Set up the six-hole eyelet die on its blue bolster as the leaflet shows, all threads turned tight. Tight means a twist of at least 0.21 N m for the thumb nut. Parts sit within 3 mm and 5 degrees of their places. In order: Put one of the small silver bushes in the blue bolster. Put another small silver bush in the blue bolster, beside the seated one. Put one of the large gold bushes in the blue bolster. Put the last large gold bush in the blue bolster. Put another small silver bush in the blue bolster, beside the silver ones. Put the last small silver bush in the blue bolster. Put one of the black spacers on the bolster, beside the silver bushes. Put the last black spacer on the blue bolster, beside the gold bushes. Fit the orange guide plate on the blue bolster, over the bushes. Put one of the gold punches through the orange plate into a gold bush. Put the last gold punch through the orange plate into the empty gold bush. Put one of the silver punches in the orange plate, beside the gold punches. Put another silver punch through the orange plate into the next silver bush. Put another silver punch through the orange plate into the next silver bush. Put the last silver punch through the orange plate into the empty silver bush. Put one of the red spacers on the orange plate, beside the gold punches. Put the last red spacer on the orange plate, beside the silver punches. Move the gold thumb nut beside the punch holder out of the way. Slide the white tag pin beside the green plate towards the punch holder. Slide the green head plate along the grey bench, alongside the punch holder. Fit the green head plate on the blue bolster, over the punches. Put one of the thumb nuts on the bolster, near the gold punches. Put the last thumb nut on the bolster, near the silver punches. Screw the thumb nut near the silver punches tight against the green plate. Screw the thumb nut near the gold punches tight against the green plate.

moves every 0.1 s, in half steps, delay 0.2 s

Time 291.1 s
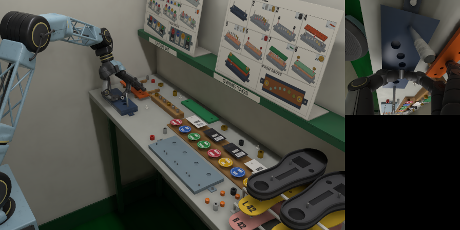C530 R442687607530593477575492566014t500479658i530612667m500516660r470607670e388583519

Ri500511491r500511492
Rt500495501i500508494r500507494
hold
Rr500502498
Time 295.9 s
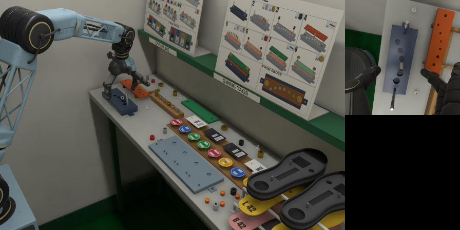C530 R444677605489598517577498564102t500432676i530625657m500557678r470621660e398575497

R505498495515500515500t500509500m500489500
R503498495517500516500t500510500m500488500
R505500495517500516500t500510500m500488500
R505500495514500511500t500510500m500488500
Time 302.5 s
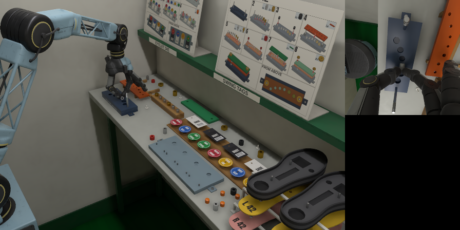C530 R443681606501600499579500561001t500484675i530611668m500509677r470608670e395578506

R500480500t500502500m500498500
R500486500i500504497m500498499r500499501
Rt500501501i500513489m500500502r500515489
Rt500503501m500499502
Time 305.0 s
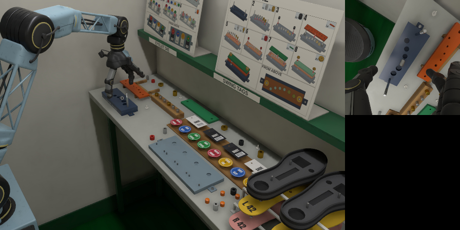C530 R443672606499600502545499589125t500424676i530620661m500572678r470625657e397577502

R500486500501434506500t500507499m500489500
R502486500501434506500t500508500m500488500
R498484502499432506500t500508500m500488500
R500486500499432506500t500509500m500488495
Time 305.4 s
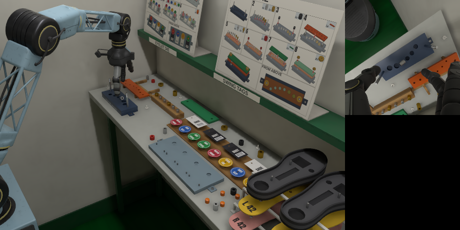C530 R443669606494600502499498600104t500431676i530620661m500559678r470625657e402578500

R500486500499434506500t500509500m500488490
R500486500499434506500t500510500m500489486
R500486500497434505500t500510500m500490487
R498488500495434505500t500509499m500490492
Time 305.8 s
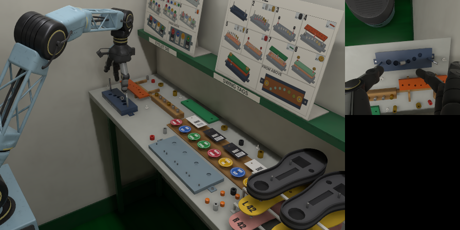C530 R442666606490599498453497588079t500440676i530620661m500543673r470625657e407581501

R500486500495434505500t500510494m500490496
R500486500495434505500t500511489m500491499
R500486500495434505500t500511485
R500486500493434503500t500510487m500496500
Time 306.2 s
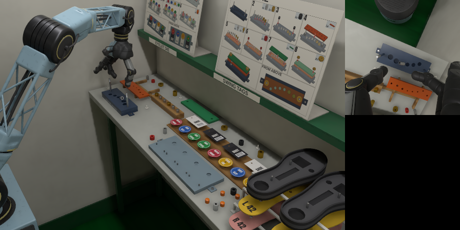C530 R442663606489599491418496557056t500451674i530620661m500530661r470625657e412584503

R500486500493432503500t500510492
R498496500494432501500t500508497
R498508500494434501500t500506500
R498516500494434501500t500505501
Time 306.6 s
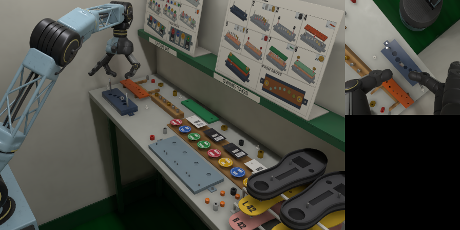C530 R442660605493598483401495512035t500466658i530620661m500524660r470625657e414588507

R500520500492436498500t500503500m500499499e511510506
R500518500494442499500t500504499i500503498m500496498r500498501
R500516500496452499500t500502500i500504496m500501500r500499500
R500516498496466499500t500501499i500503497m500498499r500499500
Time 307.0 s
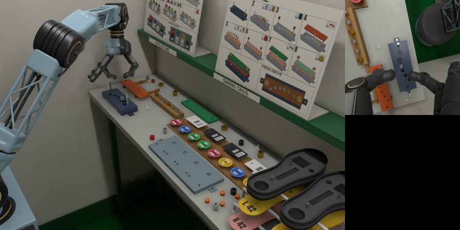C530 R443662605502597477406494466028t500472658i530620661m500523660r470625657e416590508

R500514498498480498500t500501500i500503498m500502501r500502499
R500508500500490498500
hold
R500498500500500500500
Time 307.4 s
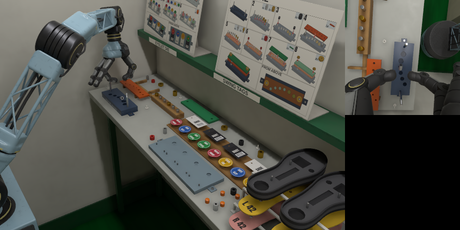C530 R443666605509597476419493442025t500474657i530624657m500522659r470624657e417590508

hold
R500502500
R500516500
R500532500
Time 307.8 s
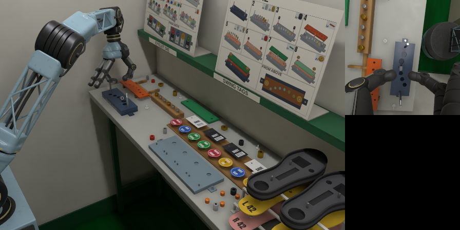C530 R443666605509597476419494441026t500474658i530624658m500523660r470625657e417590508

R500554500
R500568500
R500562498
R500542498
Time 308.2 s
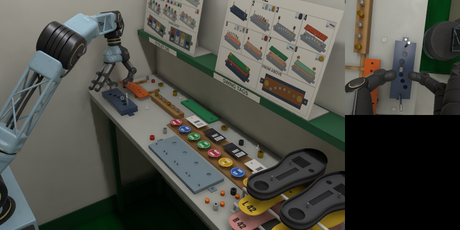C530 R443672605510597476419494441026t500474658i530624658m500523660r470625657e418591508

R500520500
hold
hold
hold
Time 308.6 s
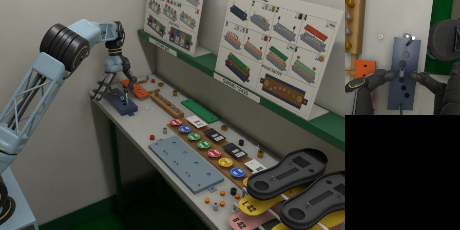C530 R443681605509597476419493441026t500474658i530624658m500523660r470625657e420593509

hold
R496502501507504506500
R492506500512508509500
R494512499516510512500
R498516500516510512500
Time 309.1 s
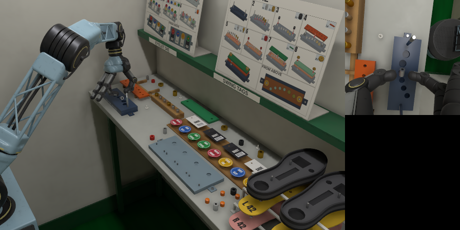C530 R443682605508597478419493442026t500474658i530624658m500523660r470625657e420592508

R500518500511506508500
R500516500
R500514500
R502508500
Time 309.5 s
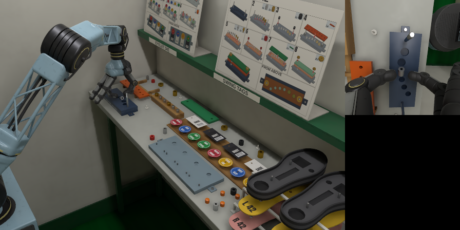C530 R442685605501599487416493446026t500474658i530624658m500523660r470625657e422591503

hold
R500500500
hold
hold
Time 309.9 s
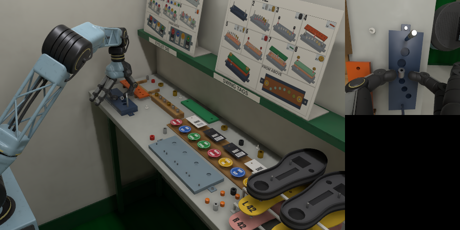C530 R442687606500599487416493446026t500474658i530624658m500523660r470625657e423592504

hold
R500500500
R500502500
hold
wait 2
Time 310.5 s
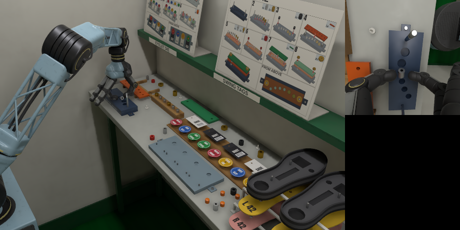C530 R442687606500599487416493446026t500474658i530624658m500523660r470625657e423592503

R500502500
hold
hold
hold
Rt500500501
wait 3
R498504500
hold
hold
R500504498
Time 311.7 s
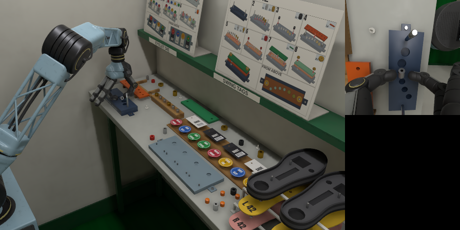C530 R442687606500599487416494446026t500474658i530624658m500523660r470625657e423592503

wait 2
R500502500t500503500m500497500
Rt500504500m500495500
Rt500504500
Rt500504500m500495500
Rm500495500
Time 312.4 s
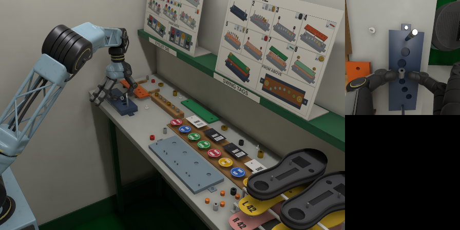C530 R442687606500599487416493446020t500477657i530624658m500520660r470625657e423592503

Rt500503500m500495500
R500500498t500503500m500495500
Rt500498500m500495500
Rt500499500m500499499
